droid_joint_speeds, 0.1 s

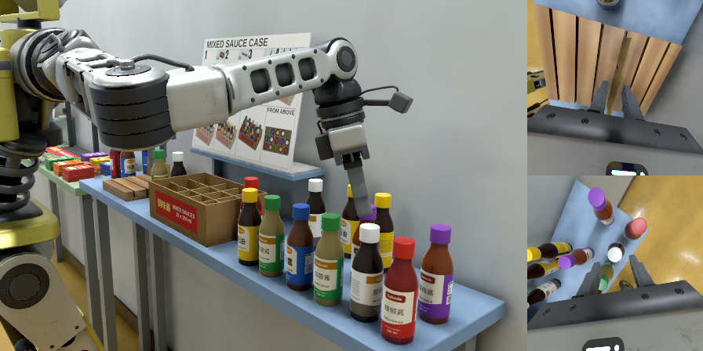R joints 130 104 -120 101 -108 90 -136, 336 -578 187, 18 -19 -97, -71 -70 0, 50. L joints 97 59 -117 93 -87 69 -57, 457 339 80, 0 0 -100, 100 0 0, 26. Torso joints 429. Base. Camera -213 -1031 390, 61 76 -23, 78 -62 0

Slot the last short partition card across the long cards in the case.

[0.00, 0.00, 0.00, 0.00, 0.00, 0.00, 0.00, 0.55, -0.01, -0.01, 0.00, 0.00, 0.00, 0.00, 0.00, 1.00, 0.000, 0.000, 0.000, 0.00]
